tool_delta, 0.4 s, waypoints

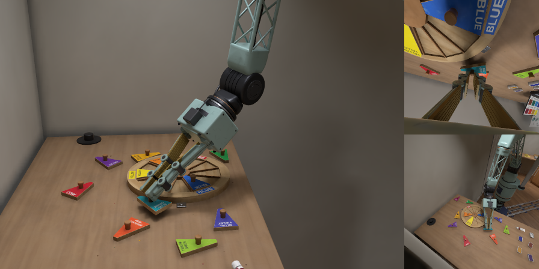R -115 517 1023, -64 63 -44, 57 1 -82, 13. Base. Camera 577, 0 35 94, 100 0 0

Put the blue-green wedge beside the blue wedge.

R492490456521501522488 B500500500
